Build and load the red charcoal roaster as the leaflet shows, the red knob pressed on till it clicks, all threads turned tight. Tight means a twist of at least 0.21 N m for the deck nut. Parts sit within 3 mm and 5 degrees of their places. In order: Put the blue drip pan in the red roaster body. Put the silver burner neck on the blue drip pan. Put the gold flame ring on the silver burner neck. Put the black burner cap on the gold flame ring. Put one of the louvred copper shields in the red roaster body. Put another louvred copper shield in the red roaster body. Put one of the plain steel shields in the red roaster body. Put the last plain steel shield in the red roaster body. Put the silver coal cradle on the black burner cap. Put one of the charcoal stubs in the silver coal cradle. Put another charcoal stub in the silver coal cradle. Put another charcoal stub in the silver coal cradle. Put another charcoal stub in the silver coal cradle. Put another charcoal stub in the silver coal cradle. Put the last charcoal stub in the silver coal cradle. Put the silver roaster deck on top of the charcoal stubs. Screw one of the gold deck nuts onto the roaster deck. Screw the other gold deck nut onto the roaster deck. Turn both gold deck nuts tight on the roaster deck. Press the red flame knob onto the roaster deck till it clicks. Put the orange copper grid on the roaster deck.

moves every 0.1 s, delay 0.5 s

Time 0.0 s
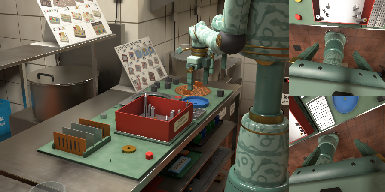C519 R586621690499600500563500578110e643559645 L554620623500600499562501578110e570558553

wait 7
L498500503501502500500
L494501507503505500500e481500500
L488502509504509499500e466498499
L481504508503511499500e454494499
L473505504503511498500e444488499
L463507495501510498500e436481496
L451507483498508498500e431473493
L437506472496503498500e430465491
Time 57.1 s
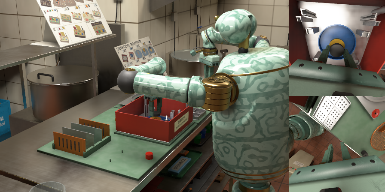C519 R579637708501600500460500592025e647598729 L511661652499600500562500578043e486601585

L501504500
L501504500
L501503499
L500503499
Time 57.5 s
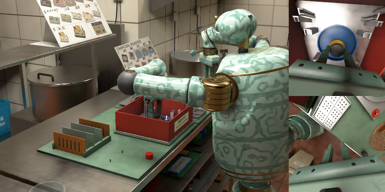C519 R579637708501600500460500592025e647598729 L511663652500600500562500578043e486603585

L500503499
hold
L500499500
hold
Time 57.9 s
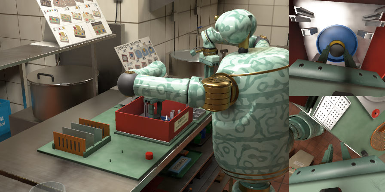C519 R579637708501600500460500592025e647598729 L511665652499600500562500578043e487604585

hold
hold
hold
hold
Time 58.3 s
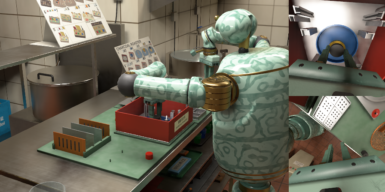C519 R580637708500600500460500592025e647598729 L511666652499600500562500578043e486604585

L500500499500500499523
hold
hold
hold
L500495500
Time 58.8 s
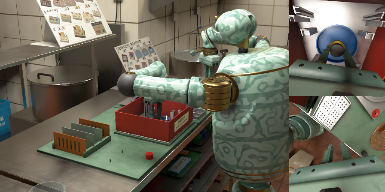C519 R579637708501600500460500592025e647598729 L511666652499600500562500578043e487604585

L500487500
L495476498
L486466494500499500500
L474463489500498500500
L462469484500497500500
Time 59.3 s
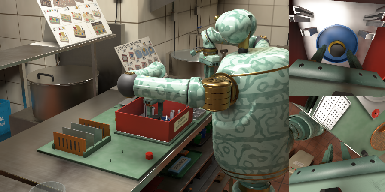C519 R579637708501600500460500592025e647598729 L511666652500600500562500578066e486605585

L453479481500496500500
L447489479500496500500
L446495478500496500500
L446497478500496500500
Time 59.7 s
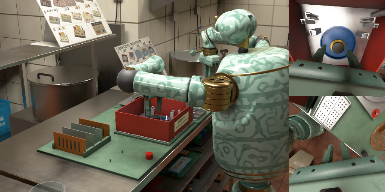C519 R580637708501600500460500592025e647598729 L508657651500600500562500579066e486599583

L446498479499496500500
L446499479499496501500
L448501479500496501500
L451503481500497501500
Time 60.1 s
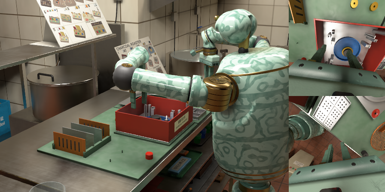C519 R579637708500600500460500592025e647598729 L490647644500600501558499581066e483594572

L459508484500497501500
L470515488
L481517493500499501500
L491515497
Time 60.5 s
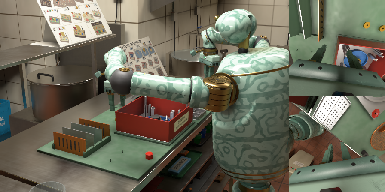C519 R579637708500600500460500592025e647598729 L467647635501600500553499585066e482596565

L498510500
hold
hold
hold
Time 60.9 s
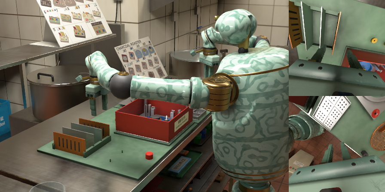C519 R579637708501600500460500592025e647598729 L450650628501600500550499587066e481599564

L501506499500498500460
L501514498500498500460
L501519498500498500464
L500519499
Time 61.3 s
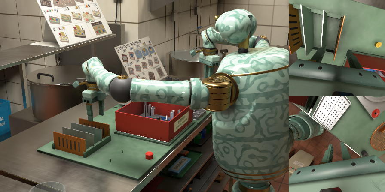C519 R579637708501600500460500592025e647598729 L448655628501600500550500587066e481602564

L500515500
L501511500
L501505500
hold
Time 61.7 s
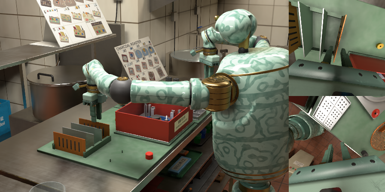C519 R579637708501600500460500592025e647598729 L448659627500600500548500588018e481604564

hold
L500500499500500500481
hold
hold
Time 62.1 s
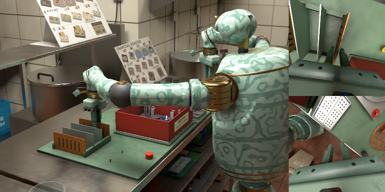C519 R579637708501600500460500592025e647598729 L448664627501600500547500588018e481607563

L501499500
L501498500
L501489500
L501477500
L502460501
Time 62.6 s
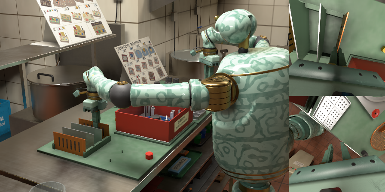C519 R579637708501600500460500592025e647598729 L448665627500600500547500588002e481607563

L505448503
L514443508
L524446514
L537457520
L546470525
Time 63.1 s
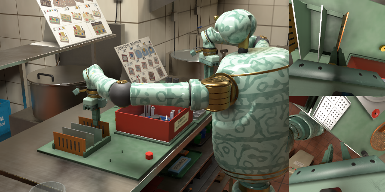C519 R579637708501600500460500592025e647598729 L448661627501600500547500588002e481605563

L553484529
L555493531
L556498531
L556499530e508493525
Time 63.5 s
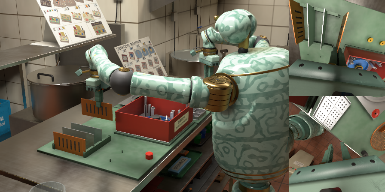C519 R579637708501600500460500592025e647598729 L453640630501600500547500588002e482594565

L556499530e510494529
L555498530e512495531
L555498530e515493532
L555500530
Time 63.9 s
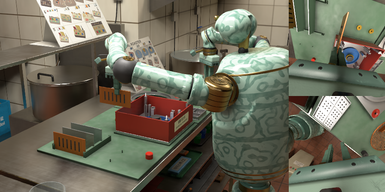C519 R579637708501600500460500592025e647598729 L473632642500600500547500588002e485586571

L553502529
L548506526
L538512520
L527516514
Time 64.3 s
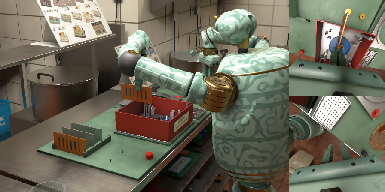C519 R579637708501600500460500592025e647598729 L496632654500600500547500588002e489583583

L514516508
L505513503
L501507500
hold
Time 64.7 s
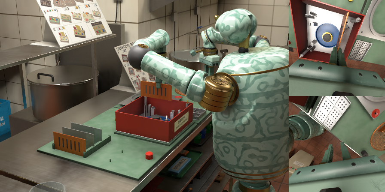C519 R579637708501600500460500592025e647597729 L518633666501600500547500588002e497581597

hold
L502501499501501502500
L503504499502501504500
L503506499503500505500
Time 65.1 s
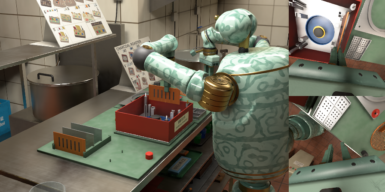C519 R579637708501600500460500592025e647597729 L525640670501600500547500588002e500584603

L502506499502500504500
L501507499501500502500
L501507499
L502505499
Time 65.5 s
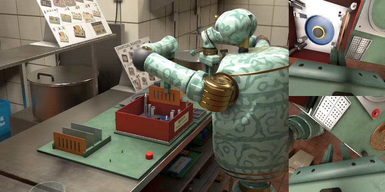C519 R579637708501600500460500592025e647597729 L526641670500600501548499588002e500585603

L503502498
L502502499499500498500
L500503500498500496500
L499503500498500495500
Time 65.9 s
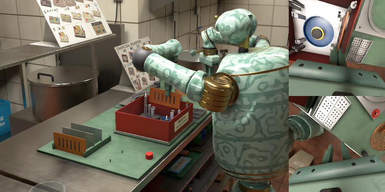C519 R579637708501600500460500592025e647597729 L526645670495600503548500588002e500585603

L500502500498500497500
hold
L501500500
L501499499500500499500
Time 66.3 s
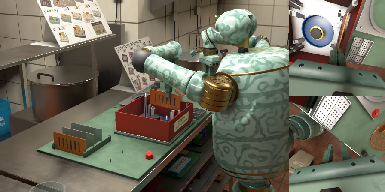C519 R579637708501600500460500592025e647597729 L527646670495600503548499588002e499587603

hold
L501500499
L501505499
L501511499
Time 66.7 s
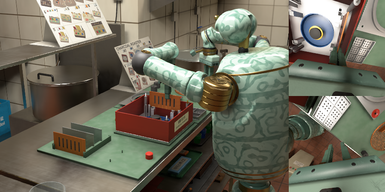C519 R579637708501600500460500592025e647597729 L526648670500600500548500588002e499588603

L501516500
L501517500
L500517500
L500515500
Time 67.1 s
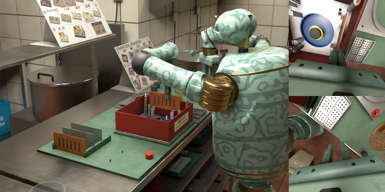C519 R579637708501600500460500592025e647597729 L526648670500600500548499588002e499589603

L501512499
L501508500
L501505500
L501504500
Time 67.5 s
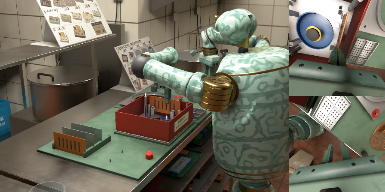C519 R579637708501600500460500592025e647597729 L526655670501600500548500588002e499593604

hold
hold
L501499500
hold
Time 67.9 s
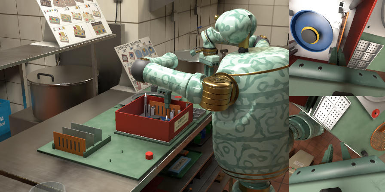C519 R579637708501600500460500592025e647597729 L526660670501600500548500588002e498596604

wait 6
L501499500500500500518
hold
hold
L499494499
L499486499
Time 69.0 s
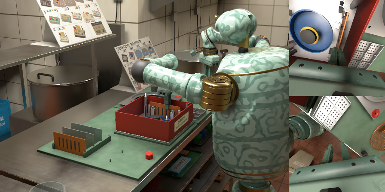C519 R579637708501600500460500592025e647597729 L526661670501600500548500588002e499597604

L495472495
L488459490
L476458480
L465467471
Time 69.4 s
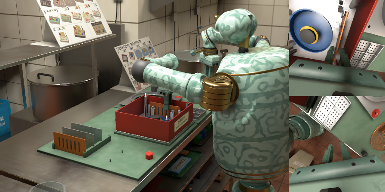C519 R580637708501600500460500592025e647597729 L526661671501600500548500588020e499597605

L457482464
L453494461
L452501460
L451504460e482514454
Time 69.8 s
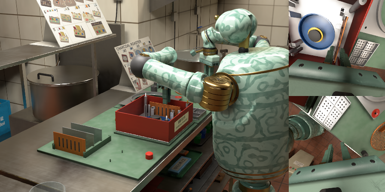C519 R580637708501600500460500592025e647597729 L524651669501600500548500588020e497590601

L452506460e486513457
L452507460499501500500e490511458
L452506460e493510460
L452505460e495512462
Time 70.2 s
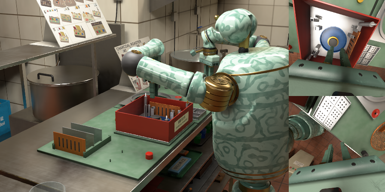C519 R579637708500600500460500592025e647597729 L507642655501600501548499588020e489585585

L452505460
L452505461
L453505461
L453505461
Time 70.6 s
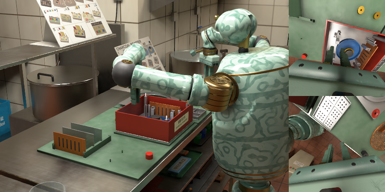C519 R579637708500600500460500592025e647597729 L487644639501600501548499588020e483590567

L452505461
L452506461
L453505462
L456505463500501501500
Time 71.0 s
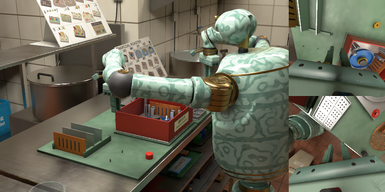C519 R579637708501600500460500592025e647598729 L467646623501600500549499587020e482595552

L462505469
L469508475
L479509484
L490511493
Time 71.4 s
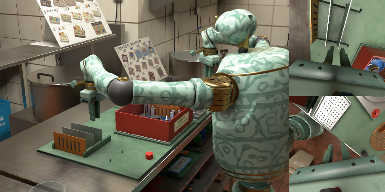C519 R579637708500600500460500592025e647598729 L447648606501600500549499587020e482599544

L497508499
hold
L501500500500500500500
L501500500
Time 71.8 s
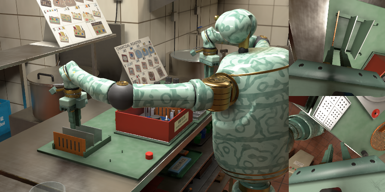C519 R579637708500600500460500592025e647598729 L430651593501600500549499587020e482601543

hold
L500504500500499500500
L501511501
L501518501500499500500
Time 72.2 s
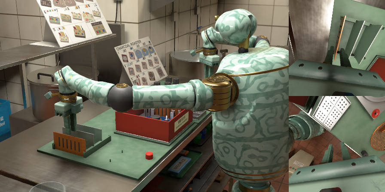C519 R579637708501600500460500592025e647598729 L428655591501600500549500587020e482603544

L501520500
L501518500
L501513500
L500508500
hold
